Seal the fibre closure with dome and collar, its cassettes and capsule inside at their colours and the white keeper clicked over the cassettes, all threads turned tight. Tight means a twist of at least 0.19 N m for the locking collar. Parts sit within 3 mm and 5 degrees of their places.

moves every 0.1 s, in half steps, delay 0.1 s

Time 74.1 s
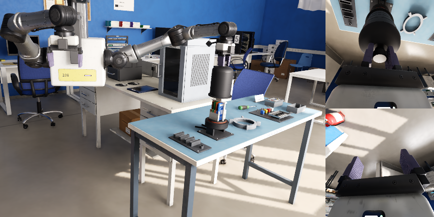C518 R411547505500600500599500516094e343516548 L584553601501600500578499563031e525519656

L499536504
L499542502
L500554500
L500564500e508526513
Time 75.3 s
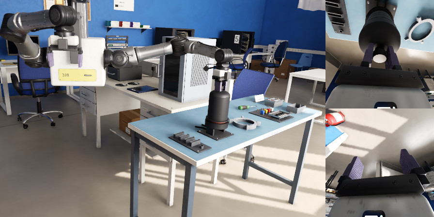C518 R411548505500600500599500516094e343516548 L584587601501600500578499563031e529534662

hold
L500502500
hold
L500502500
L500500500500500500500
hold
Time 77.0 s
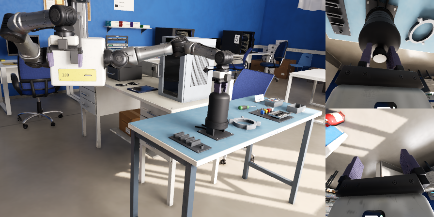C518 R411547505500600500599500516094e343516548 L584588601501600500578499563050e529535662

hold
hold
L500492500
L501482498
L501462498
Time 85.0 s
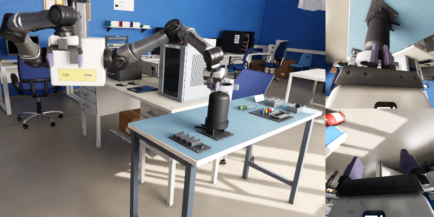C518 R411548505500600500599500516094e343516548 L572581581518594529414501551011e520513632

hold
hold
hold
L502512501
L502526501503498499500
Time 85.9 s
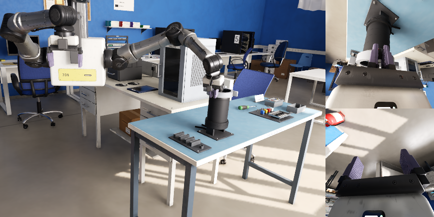C518 R411548505500600500599500516094e343516548 L572592581518594530414501551011e522517630

L500574500e509530482
L500586500e509536476
L500596500e510544472
L500594500
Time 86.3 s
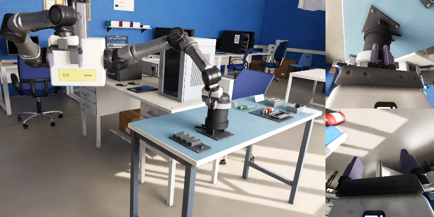C518 R411547505500600500599500516094e343516548 L572612581518594530414500551011e524525626

L500584500
L500570500
L502552501
L502536501
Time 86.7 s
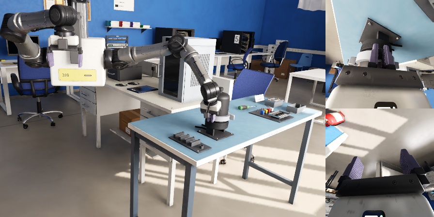C518 R411547505500600500599500516094e343516548 L572625581518594530414501551011e526533622

L501526498
L500520500
L500512500
hold
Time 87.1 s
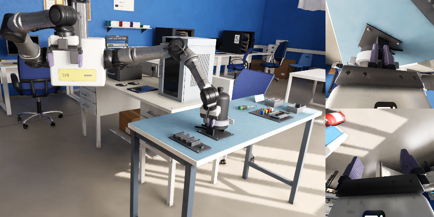C518 R411547505500600500599500516094e343516548 L572629581518594530414501551011e526536620

hold
hold
L494504504500508500500
L487504506500518500500
L479504516500532500500
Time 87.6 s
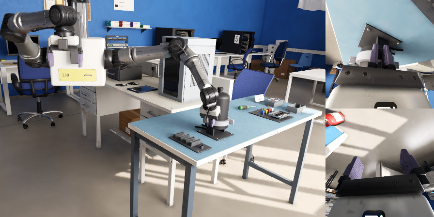C518 R412548505500600500599500516094e343516548 L571629582521594529418501557011e526535622

L472504524500546500500e502468537
L466504535500560500500e501462549
L465504545502570501500e502462560
L468504554502576501500e500460566
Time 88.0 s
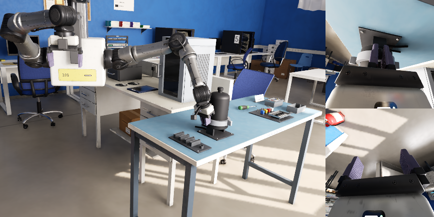C518 R411548505500600500599500516094e343516548 L565629588530593519444501583011e526527631

L475504559502578501500e495460560
L482504562502578501500e490458552
L490502562502576501500e488460547
L500502564502576501500e486464538
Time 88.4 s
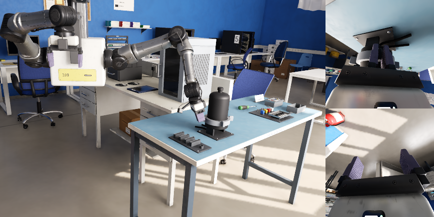C518 R411548505500600500599500516094e343516548 L561629600536593501496500600011e524519642

L509502563502576501500e488470528
L518502562502576501500e488474510
L526502558502576501500
L534502553502576501500
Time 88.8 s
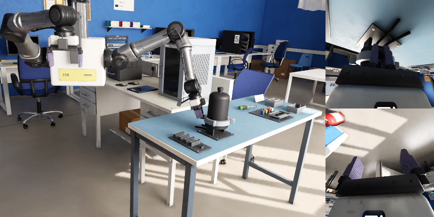C518 R411548505500600500599500516094e343516548 L564629613531594482549501587011e522513645

L540502548503576499500
L547502540503574499500
L551502535503574499500
L556502527503576499500
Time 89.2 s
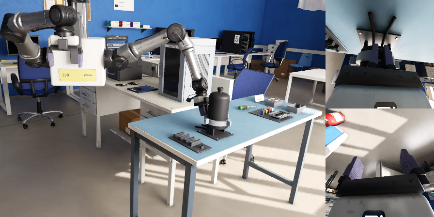C518 R411548505500600500599500516094e343516548 L574629623515594468590500543011e522516637

L559502519503576499500
L562502512501574498500
L561502503501574498500
L560502494501572498500
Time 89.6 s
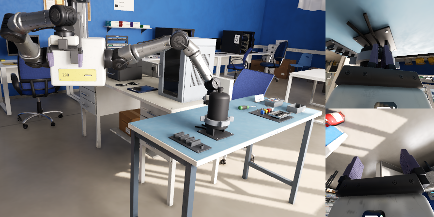C518 R411547505500600500599500516094e343516548 L585629625498594465600500496011e528528639

L553502487501566498500
L543502486500554500500
L533500484500542500500
L524500487500530500500
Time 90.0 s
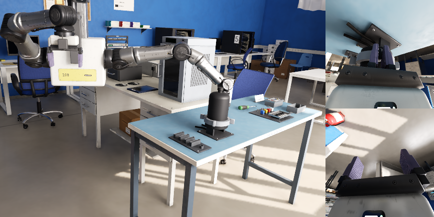C518 R411547505500600500599500516094e343516548 L594629623484594469590501456011e532543642

L513500492499518497500
L508500496499508497500
hold
hold
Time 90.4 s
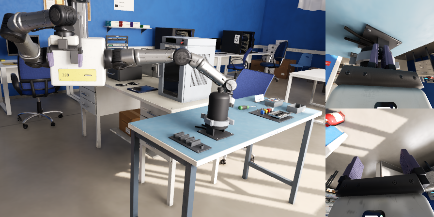C518 R411547505500600500599500516094e343516548 L596629622482594471586500449011e532548642

hold
L500500500500500500510
hold
hold
hold
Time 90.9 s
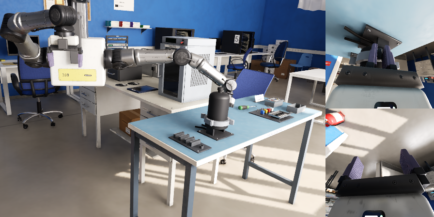C518 R411548505500600500599500516094e343516548 L596629622482594471586500449021e532548642

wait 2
L502494501
L504480506
L505468510501496498511
L502460513501492498500
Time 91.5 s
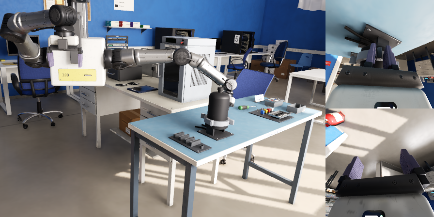C518 R411548505500600500599500516094e343516548 L597626623483594470586500450021e532545642

L489466517500482500500
L474478518499466502500
L455492518500446500500
L437498516500430500500
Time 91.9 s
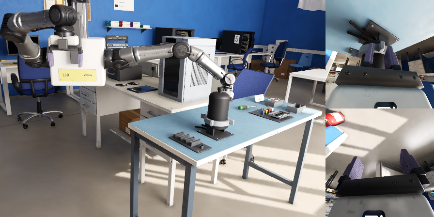C518 R411548505500600500599500516094e343516548 L593621626488594468594500466032e529531642

L421498508500414500500
L412500496499404502500e457406478
L407502480499398502500e454416473
L411504464499398502500
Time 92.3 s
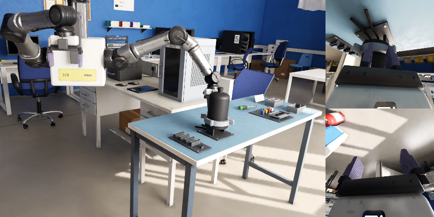C518 R411548505500600500599500516094e343516548 L577620627510594467596499528032e520511639

L420502446500396500500
L433500433502396501500
L447500424499398502500
L463502414499398502500e503508491
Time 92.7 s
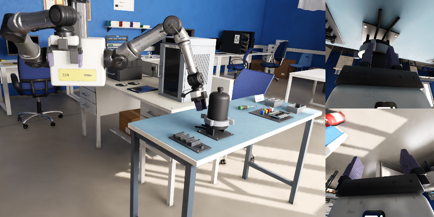C518 R411548505500600500599500516094e343516548 L562620615530594483552499586032e515503637

L479502410500396500500e512524472
L494500409500396500500e511534445
L513500409500398500500e513546439
L528500415500402500500e514556437
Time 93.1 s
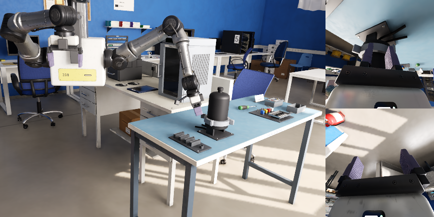C518 R411547505500600500599500516094e343516548 L558621596534594507480500598032e517510628

L536500428500412500500e513558441
L540500442498422499500e510556448
L538502458498436499500e509552458
L535506472498450499500e507548469
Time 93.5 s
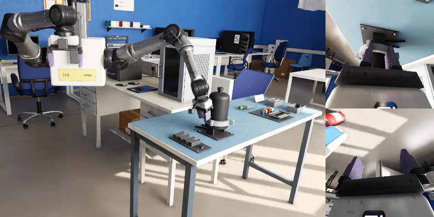C518 R411547505500600500599500516094e343516548 L567621581523594527424500565032e520522617

L528516487498466499500e508542477
L521532501500482500500e507538486
L514538509500492500468
L509534510
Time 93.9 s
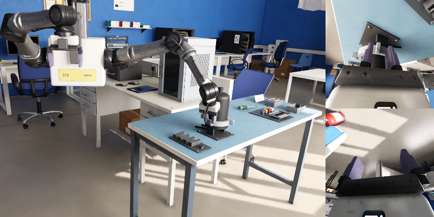C518 R411547505500600500599500516094e343516548 L571625580518594530414500551032e521530613

L506522506
hold
hold
L500500500
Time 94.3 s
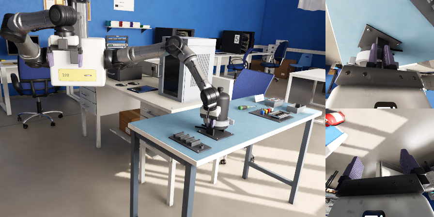C518 R411547505500600500599500516094e343516548 L572629581518594530414500550011e522532613

hold
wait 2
L495500502500508500500
L489500507500516500500
L480500514500532500500
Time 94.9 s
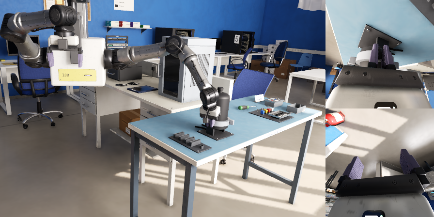C518 R411548505500600500599500516094e343516548 L571629582519594529417500555011e522531614

L473500522500544500500
L466500535500558500500e494452530
L465500545502568501500e490448533
L468500552502574501500e491450537
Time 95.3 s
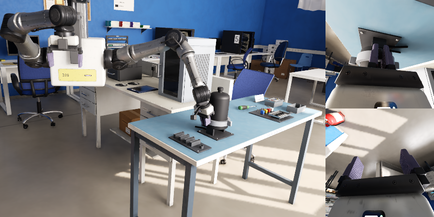C518 R411548505500600500599500516094e343517548 L565629588529594519445501583011e521521620

L475500557502574501500e492456535
L485500560502574501500e492462533
L493500561502574501500e493470531
L503500563502574501500e498480540
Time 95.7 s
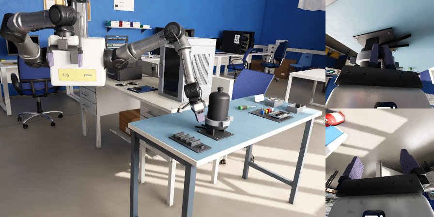C518 R411548505500600500599500516094e343516548 L561629601535594501497500600011e519513627

L510500561502574501500e508490556
L519500560502574501500e511496564
L527500556500574500500e510502550
L534500553501574498500e506506530
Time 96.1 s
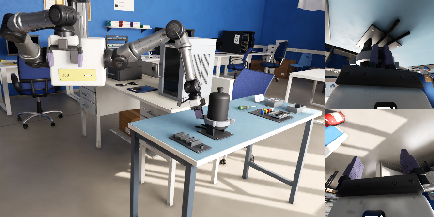C518 R411548505500600500599500516094e343516548 L564629613530594483550500587011e521512639

L541500546503574499500e510514520
L547500540503574499500e513522517
L552500533501574498500e516530514
L556500527501572498500e521540507
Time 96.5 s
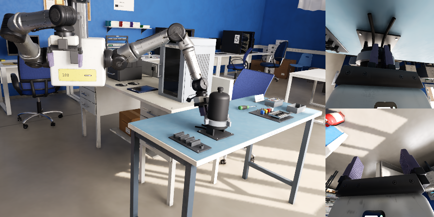C518 R411548505500600500599500516094e343517548 L573629622516594470588500548011e523516643

L559500519501574498500
L562500510501574498500
L563500501501574498500
L558500493501570498500
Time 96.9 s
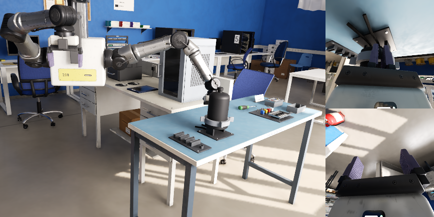C518 R411548505500600500599500516094e343516548 L585629625498594466600500495011e528528645

L553500487498564499500
L544500484498554499500
L533500484498542499500
L522500487498528499500
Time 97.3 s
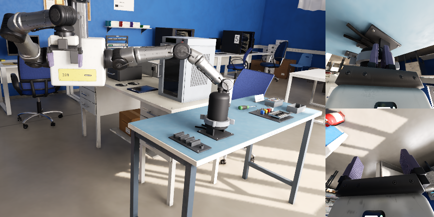C518 R411547505500600500599500516094e343516548 L594629623485594470590500456011e532544647

L514500490498518499500
hold
hold
L501500498
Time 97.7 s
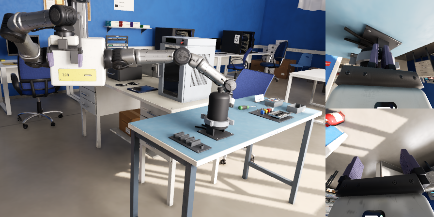C518 R411548505500600500599500516094e343516548 L596630622483594471586500449011e532548647

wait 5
L501500498
hold
L501500498500500500500
hold
hold
L501500498500500500510
hold
hold
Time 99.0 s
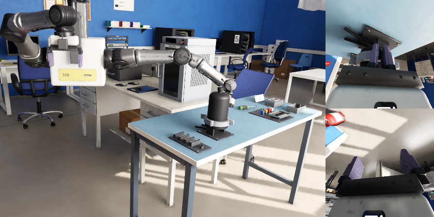C518 R411548505500600500599500516094e343516548 L596630622483594471586500449011e533549647

hold
hold
hold
L501492503
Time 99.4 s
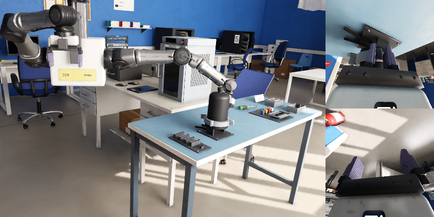C518 R411547505500600500599500516094e343516548 L596629622483594471586500449021e533549647

L504480508
L504478506e496484492
L503488503e497490486
Le497496484
